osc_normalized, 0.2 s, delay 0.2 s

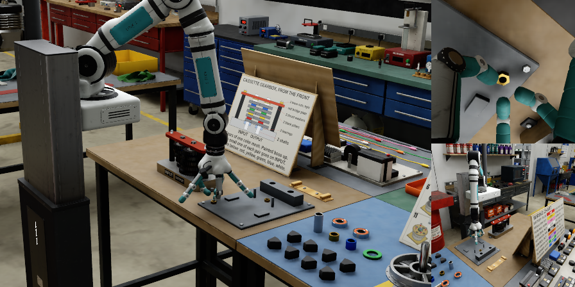R 325 -283 21, -1 1 -100, 35 94 0, 29, tips 0 -23 132, 113 -36 129, 13 18 133, -13 18 132, -112 -36 130. Base. Camera -803 -1834 817, 56 77 -31, 81 -59 2

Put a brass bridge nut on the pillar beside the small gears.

[-0.003, -0.004, -0.024, 0.000, 0.000, 0.000, 0.63, 0.000, 0.000, 0.000, 0.000, 0.000, 0.000, 0.000, 0.000, 0.000, 0.000, 0.000, 0.000, 0.000, 0.000, 0.000, 0.000, 0.000, 0.000]
